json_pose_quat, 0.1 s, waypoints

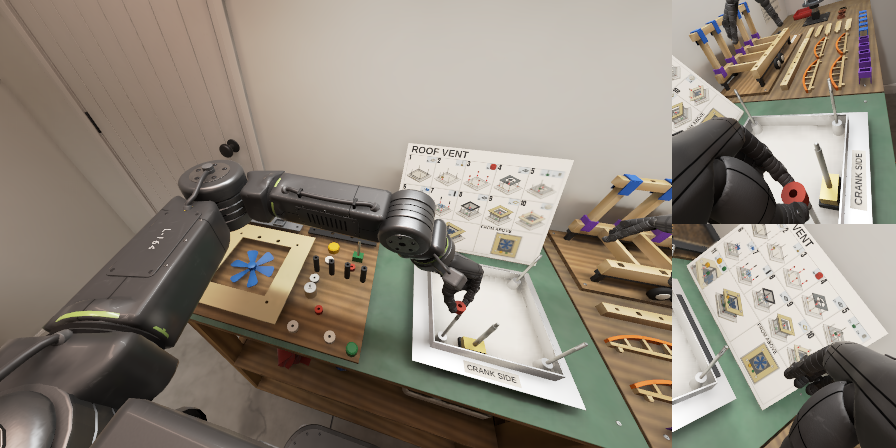R 518 -437 226, 0 0 -100, 90 44 0, 81, tips 13 -10 103, 18 89 104, 3 90 105, -11 90 102, -24 88 86. L 374 -136 176, -29 -21 -93, -61 80 1, 6, tips 13 -26 104, 13 -52 105, 5 -38 53, -9 -35 48, -18 -34 44. Base. Camera 134 19 541, 71 19 -68, 26 -97 0
{"right": {"position": [0.518, -0.437, 0.226], "rotation": [0.000, -0.531, -0.847, -0.001], "gripper": 0.081, "thumb": [0.013, -0.010, 0.103], "index": [0.018, 0.089, 0.104], "middle": [0.003, 0.090, 0.105], "ring": [-0.011, 0.090, 0.102], "little": [-0.024, 0.088, 0.086]}, "left": {"position": [0.374, -0.136, 0.176], "rotation": [0.173, 0.315, -0.932, 0.054], "gripper": 0.006, "thumb": [0.013, -0.026, 0.104], "index": [0.013, -0.052, 0.105], "middle": [0.005, -0.038, 0.053], "ring": [-0.009, -0.035, 0.048], "little": [-0.018, -0.034, 0.044]}, "base": [0.000, 0.000, 0.000]}

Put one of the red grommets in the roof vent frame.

{"right": {"position": [0.518, -0.436, 0.227], "rotation": [0.001, -0.533, -0.846, 0.000]}, "left": {"position": [0.372, -0.144, 0.169], "rotation": [0.173, 0.313, -0.932, 0.059], "gripper": 0.000, "thumb": [0.014, -0.037, 0.101], "index": [0.015, -0.041, 0.101], "ring": [-0.008, -0.034, 0.048]}}
